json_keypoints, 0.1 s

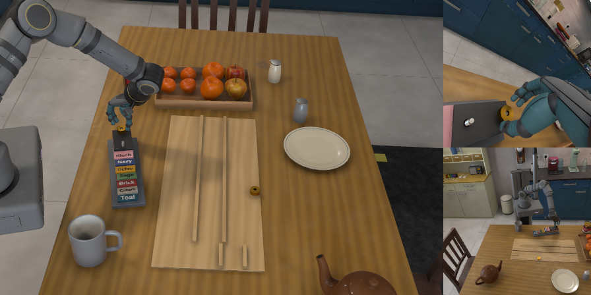R 387 263 85, 1 0 -100, -62 78 0, 36, tips 13 15 105, 20 63 105, 5 64 106. Base. Camera 292 -963 1027, 23 73 -64, 96 -26 5
{"arm": {"points": [386.2, 262.6, 205.3, 404.4, 240.9, 85.4, 369.5, 284.5, 85.2], "thumb": [12.6, 15.1, 104.5], "index": [20.4, 63.1, 105.3], "middle": [5.2, 64.0, 105.5]}, "base": [0.0, 0.0, 0.000]}

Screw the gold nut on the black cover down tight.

{"arm": {"points": [387.6, 262.9, 204.9, 414.1, 254.8, 84.9, 360.1, 269.6, 85.0], "thumb": [12.7, 14.7, 104.4]}}
